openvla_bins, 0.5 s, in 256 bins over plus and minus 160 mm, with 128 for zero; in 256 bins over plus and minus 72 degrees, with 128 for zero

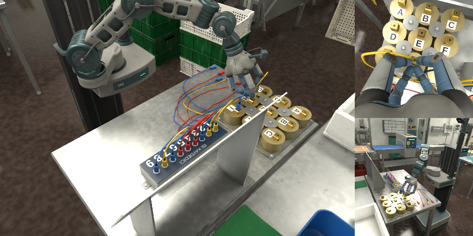R 264 -95 984, 42 80 42, -90 43 9, 7, tips 0 -17 155, 19 0 156, 0 10 152, -10 0 152. Base. Camera 717, -1 -71 -71

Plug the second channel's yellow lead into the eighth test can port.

127 128 128 131 125 131 0 128 128 128 128 128 128 128 128 128 128 128 128 128 128 128
